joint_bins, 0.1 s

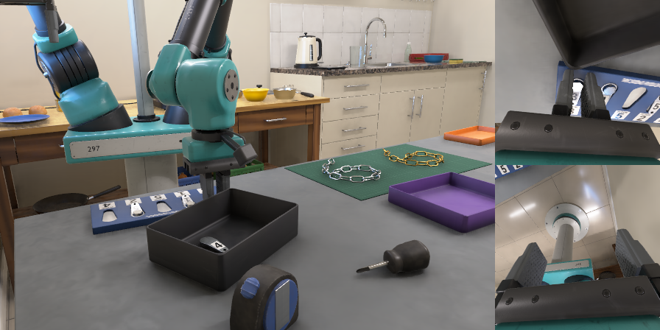R joints -15 18 113 -23 57 29, 527 -228 1076, 0 0 -100, 0 -100 0, 94. L joints -17 58 92 -31 40 47, 681 63 804, 0 0 -100, 8 -100 0, 14. Camera 1302 -77 1046, -91 29 -29, 31 95 -2

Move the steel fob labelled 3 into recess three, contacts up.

128 128 128 128 128 128 255 128 128 128 128 128 128 1
